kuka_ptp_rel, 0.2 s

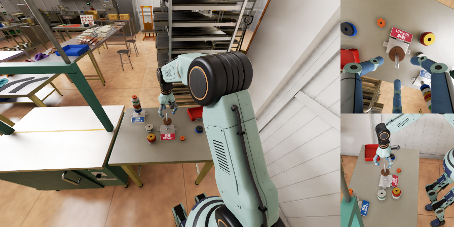R joints -2 28 84 0 61 -58, 539 21 199, -2 0 -100, 49 87 -1, 68, tips 0 -42 146, 36 21 146, -36 21 146. Torso joints 268. Base. Camera 48 182 718, 65 -24 -72, -35 -94 0

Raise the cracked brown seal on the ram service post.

PTP_REL {A1 -0.08, A2 3.09, A3 1.95, A4 0.03, A5 -5.04, A6 -0.30}
GRIP(68.9)
